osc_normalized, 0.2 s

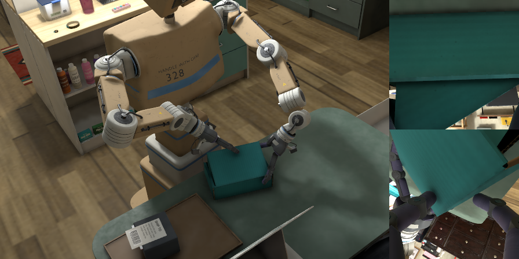R 376 -50 114, 46 56 -69, -88 22 -42, 42, tips 0 -29 146, 0 30 146. L 458 -8 51, -30 -59 -75, 89 -46 0, 126, tips 0 80 142, 0 -77 144. Base. Camera 1242 -856 1196, -62 46 -64, 66 75 -9

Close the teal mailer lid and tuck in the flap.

[0.000, 0.000, 0.000, 0.000, 0.000, 0.000, 0.36, 0.000, 0.000, 0.000, 0.000, 0.000, 0.000, 0.000, 0.000, 0.000, 0.000, 0.000, 0.000, -0.91, 0.000, -0.009, 0.002, 0.000, 0.010, 0.001, 0.000, 0.000, 0.000]
